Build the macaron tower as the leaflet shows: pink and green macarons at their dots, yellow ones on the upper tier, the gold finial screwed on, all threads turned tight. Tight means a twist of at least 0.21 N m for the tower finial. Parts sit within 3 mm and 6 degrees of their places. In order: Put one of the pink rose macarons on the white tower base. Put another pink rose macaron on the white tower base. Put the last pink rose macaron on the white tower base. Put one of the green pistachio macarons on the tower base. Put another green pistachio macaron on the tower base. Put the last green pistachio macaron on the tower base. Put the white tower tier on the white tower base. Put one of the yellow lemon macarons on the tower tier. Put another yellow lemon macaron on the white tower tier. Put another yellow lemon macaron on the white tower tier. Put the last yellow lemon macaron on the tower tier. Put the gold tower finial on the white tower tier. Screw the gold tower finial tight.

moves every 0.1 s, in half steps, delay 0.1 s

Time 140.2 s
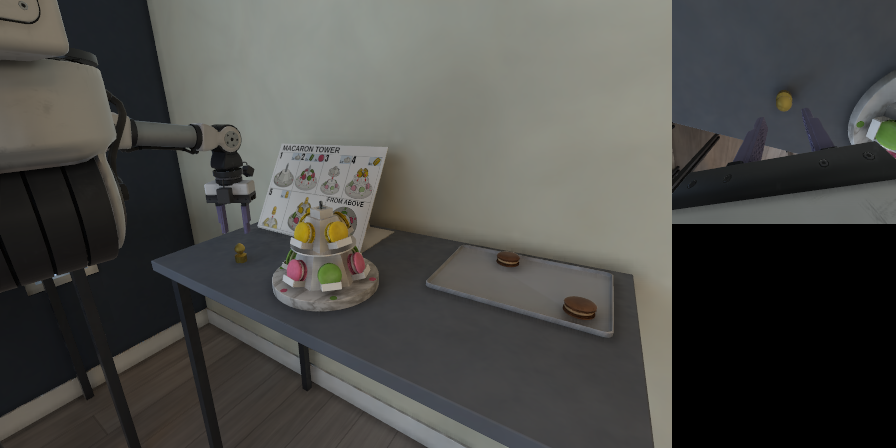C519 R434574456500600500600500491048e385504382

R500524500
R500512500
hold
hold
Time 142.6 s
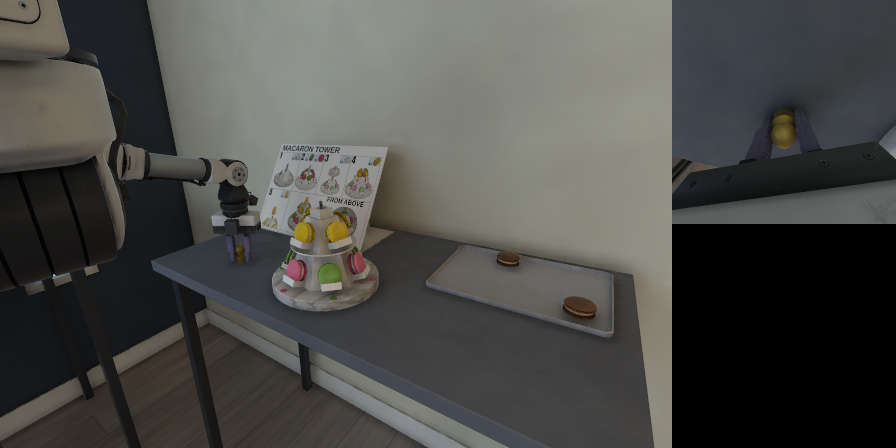C519 R435594457500600500600500495029e387513384

R500494500
R500488500
R500474500
R503462496
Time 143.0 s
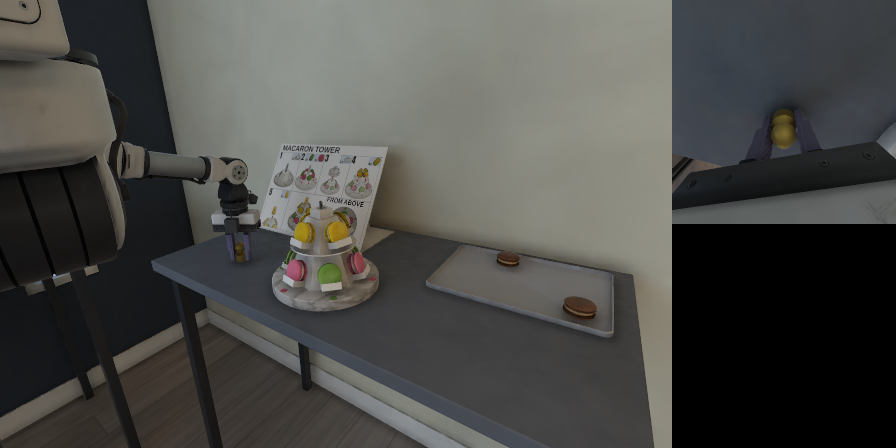C519 R435592457500600500600500495029e387513384

R514440490500496498500
R530424483500490498500
R546416472500478500500
R558420464500466500500
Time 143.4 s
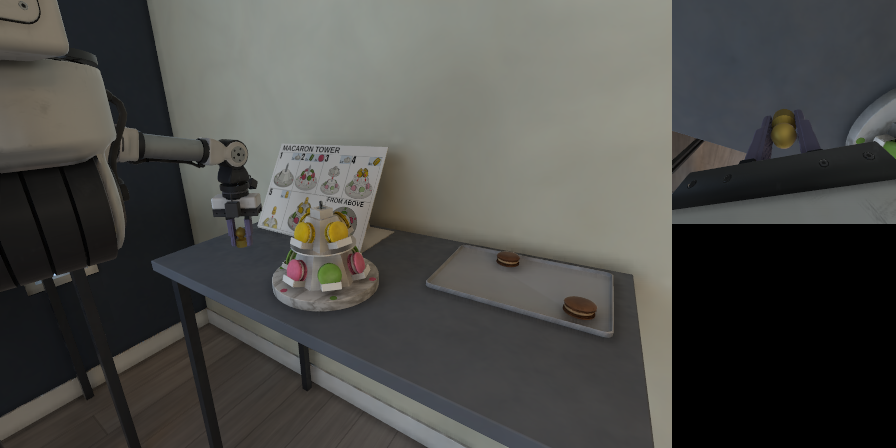C519 R438580454500600500600500500029e386507383

R565424459500460500500
R565426459500458498500
R565428457500458500500
R565430457500458500500
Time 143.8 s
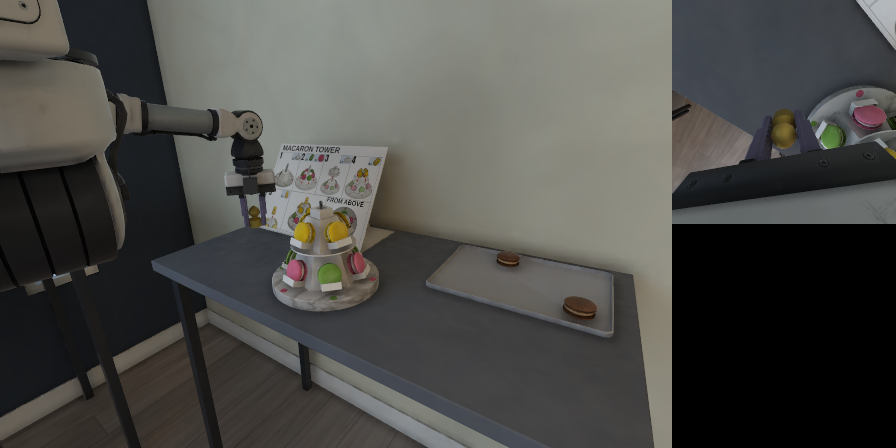C519 R451565446500600501596500527029e388496382

R569430456500458500500
R569432456498458498500e523474506
R569432456498458498500e524486511
R569436458498458498500e525500517
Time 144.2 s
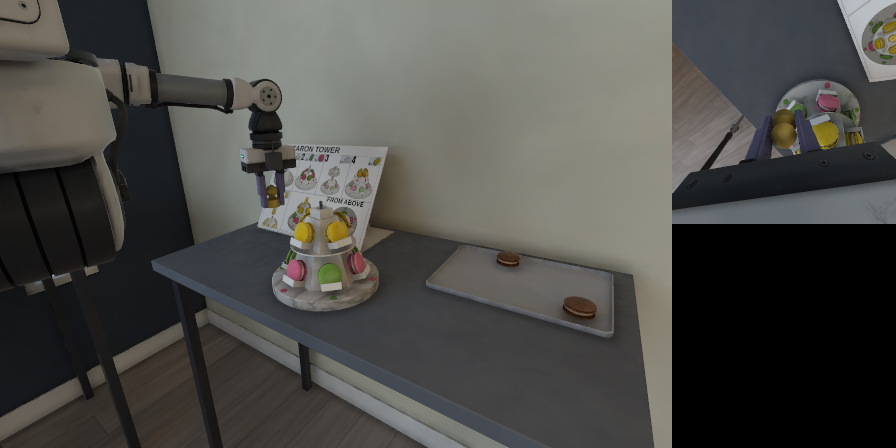C519 R465551437500600500585500553029e393487383

R575440457500458500500e535488517
R580448456500460500500e541492522
R582456456500460500500e544498525
R579468458500462498500
